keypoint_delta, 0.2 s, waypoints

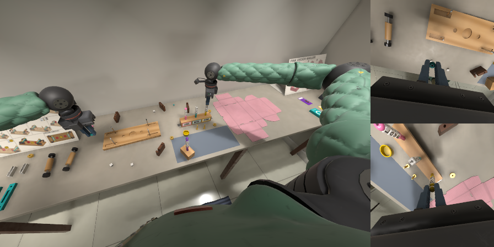R 148 526 639, 0 100 0, 13 0 99, 13. L -459 489 357, 0 100 0, 95 0 30, 14. Base. Head -17 49. Camera 695, 0 76 65, 100 0 0

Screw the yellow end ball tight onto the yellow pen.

R501500500503499490496499511 L500500499495500500506500504 B500500500 E505499
